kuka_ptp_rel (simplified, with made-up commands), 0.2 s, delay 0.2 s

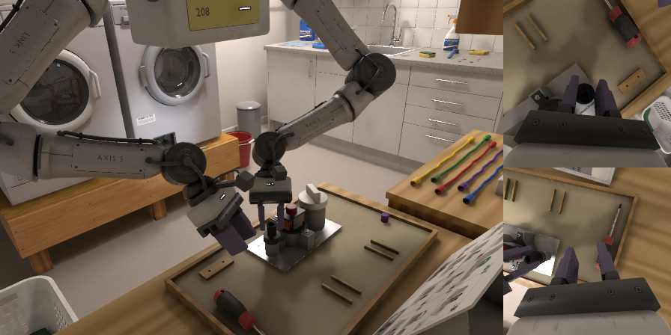R joints 11 57 -62 123 5 -49 -128, 348 -223 163, 55 25 -80, 42 -91 1, 34. L joints 47 12 -117 101 -4 -60 -98, 297 -88 102, 46 -45 -77, -71 -71 0, 29. Torso joints 748. Base. Camera 761 -579 570, -65 62 -43, 70 71 -4

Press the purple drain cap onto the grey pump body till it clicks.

R: PTP_REL {A1 0.01, A2 0.10, A3 0.01, A4 0.02, A5 0.04, A6 0.04, A7 -0.01}
L: PTP_REL {A1 -0.28, A2 4.93, A3 4.05, A4 3.72, A5 4.77, A6 -4.37, A7 4.65}
